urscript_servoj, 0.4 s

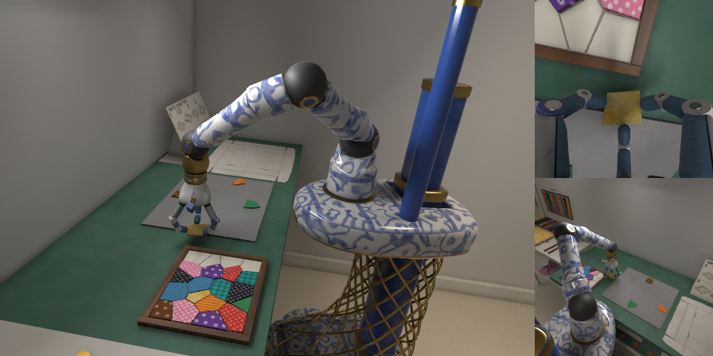R joints -47 56 -53 104 58 52 -1, 516 72 40, -1 1 -100, 83 -55 -2, 47, tips 0 -34 135, 27 17 133, -25 15 132. Torso joints 548. Base. Camera 458 964 594, -13 -91 -40, -99 11 9
servoj([-0.8143, 0.9783, -0.9217, 1.8183, 1.0140, 0.9137, -0.0192])
rq_move(170)
set_thumb([0.000, -0.034, 0.135])
set_index([0.027, 0.017, 0.133])
set_middle([-0.025, 0.015, 0.132])
set_torso([0.548])
set_base([0.000, 0.000, 0.0000])

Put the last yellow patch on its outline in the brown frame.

servoj([-0.9870, 1.0618, -0.9544, 1.7479, 1.0750, 0.9679, 0.5338])
rq_move(197)
set_thumb([0.000, -0.028, 0.133])
set_index([0.024, 0.010, 0.131])
set_middle([-0.024, 0.013, 0.132])
